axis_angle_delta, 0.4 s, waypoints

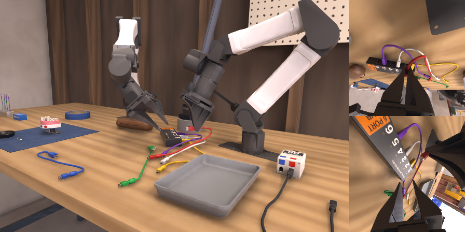R 218 82 64, -24 66 -71, -51 54 67, 27. L 123 143 52, 37 -28 -88, 57 82 -2, 8. Camera 702 633 226, -69 -71 -18, -72 69 2

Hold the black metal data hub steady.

right position: -0.4 0.4 -3.7; rotation: 0.55 0.82 0.14 2.2
left position: 0.0 0.0 0.0; gripper: 0.0
